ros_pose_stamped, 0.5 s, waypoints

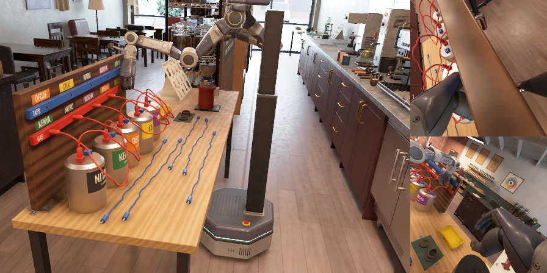R 292 -276 396, 37 30 -88, 79 41 47, 27, tips 15 26 124, 21 67 125, 4 68 126, -13 68 122, -27 70 110. L 620 294 288, 14 -40 -91, 9 -91 41, 26, tips 15 -26 124, 21 -67 125, 4 -67 125, -13 -68 121, -27 -70 109. Base. Camera -45 1987 734, 13 -92 -37, -99 -15 4
right_pose: {position: {x: 0.2921, y: -0.2764, z: 0.3959}, orientation: {x: 0.493, y: 0.835, z: 0.229, w: 0.084}}
right_gripper: {position: 0.0269}
right_thumb: {thumb_x: 0.0155, thumb_y: 0.0258, thumb_z: 0.1243}
right_index: {index_x: 0.0212, index_y: 0.0675, index_z: 0.1253}
right_middle: {middle_x: 0.0040, middle_y: 0.0679, middle_z: 0.1256}
right_ring: {ring_x: -0.0127, ring_y: 0.0683, ring_z: 0.1216}
right_little: {little_x: -0.0271, little_y: 0.0696, little_z: 0.1095}
left_pose: {position: {x: 0.6201, y: 0.2936, z: 0.2878}, orientation: {x: 0.974, y: 0.060, z: 0.060, w: 0.208}}
left_gripper: {position: 0.0258}
left_thumb: {thumb_x: 0.0153, thumb_y: -0.0265, thumb_z: 0.1242}
left_index: {index_x: 0.0212, index_y: -0.0671, index_z: 0.1255}
left_middle: {middle_x: 0.0043, middle_y: -0.0674, middle_z: 0.1250}
left_ring: {ring_x: -0.0126, ring_y: -0.0682, ring_z: 0.1213}
left_little: {little_x: -0.0274, little_y: -0.0702, little_z: 0.1095}
base: {forward: 0.0000, left: 0.0000, turn_left: 0.000}

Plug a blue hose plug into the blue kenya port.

right_pose: {position: {x: 0.2919, y: -0.2764, z: 0.3959}, orientation: {x: 0.493, y: 0.835, z: 0.229, w: 0.085}}
right_gripper: {position: 0.0267}
right_thumb: {thumb_x: 0.0157, thumb_y: 0.0254, thumb_z: 0.1247}
right_index: {index_x: 0.0209, index_y: 0.0680, index_z: 0.1259}
right_middle: {middle_x: 0.0046, middle_y: 0.0685, middle_z: 0.1255}
right_ring: {ring_x: -0.0125, ring_y: 0.0684, ring_z: 0.1221}
right_little: {little_x: -0.0278, little_y: 0.0692, little_z: 0.1095}
left_pose: {position: {x: 0.5550, y: 0.2890, z: 0.3458}, orientation: {x: 0.977, y: -0.064, z: 0.093, w: 0.181}}
left_thumb: {thumb_x: 0.0152, thumb_y: -0.0260, thumb_z: 0.1242}
left_index: {index_x: 0.0212, index_y: -0.0670, index_z: 0.1255}
left_middle: {middle_x: 0.0042, middle_y: -0.0679, middle_z: 0.1250}
left_ring: {ring_x: -0.0128, ring_y: -0.0687, ring_z: 0.1215}
